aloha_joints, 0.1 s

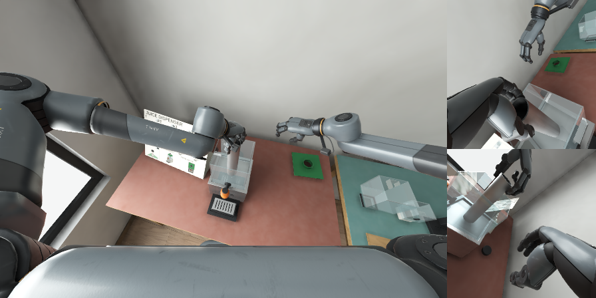R joints 41 87 -74 100 -23 19 76, 557 -271 321, 31 7 -95, 47 86 21, 44, tips 16 16 124, 26 77 125, 6 77 125, -13 40 66. L joints 82 52 -99 125 38 -48 74, 479 -39 358, -1 0 -100, -77 64 1, 54, tips 17 -12 124, 27 -82 125, 6 -82 125, -13 -41 66. Torso joints 838. Base. Head 0 55. Camera 122 1 842, 57 0 -82, 0 -100 0
[1.436, 0.914, -1.722, 2.181, 0.666, -0.836, 1.284, 0.56, 0.017, -0.012, 0.124, 0.027, -0.082, 0.125, 0.006, -0.082, 0.125, -0.013, -0.041, 0.066, 0.712, 1.518, -1.294, 1.739, -0.402, 0.328, 1.331, 0.46, 0.016, 0.016, 0.124, 0.026, 0.077, 0.125, 0.006, 0.077, 0.125, -0.013, 0.040, 0.066, 0.838, 0.000, 0.000, 0.000, 0.002, 0.958]

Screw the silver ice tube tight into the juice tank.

[1.404, 0.880, -1.693, 2.191, 0.611, -0.979, 1.444, 0.56, 0.017, -0.011, 0.124, 0.026, -0.083, 0.125, 0.006, -0.082, 0.125, -0.013, -0.041, 0.066, 0.716, 1.517, -1.297, 1.739, -0.405, 0.326, 1.335, 0.46, 0.016, 0.016, 0.124, 0.026, 0.077, 0.125, 0.006, 0.077, 0.125, -0.013, 0.041, 0.066, 0.838, 0.000, 0.000, 0.000, 0.002, 0.958]
